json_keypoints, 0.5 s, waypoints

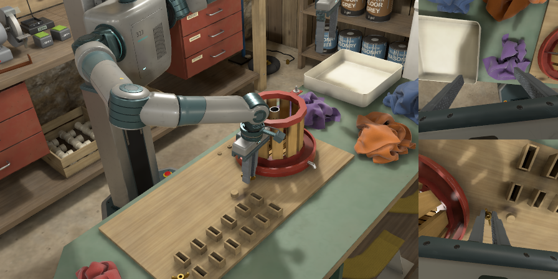R 632 -241 45, -10 1 -99, -15 -99 0, 16. L 666 340 257, 0 0 -100, 0 -100 0, 128. Base. Camera 1143 -1193 967, -46 68 -58, 86 51 -9
{"right": {"points": [644.6, -242.6, 164.8, 634.7, -223.3, 45.5, 629.5, -258.6, 45.5]}, "left": {"points": [666.3, 340.1, 377.0, 666.1, 266.0, 257.0, 666.1, 414.0, 256.9]}, "base": [0.0, 0.0, 0.000]}

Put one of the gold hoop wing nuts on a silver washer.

{"right": {"points": [646.1, -219.9, 322.3, 630.6, -213.8, 203.0, 636.9, -233.1, 202.9]}, "left": {"points": [666.4, 340.0, 376.9, 666.2, 265.9, 257.0, 666.1, 413.9, 256.8]}}
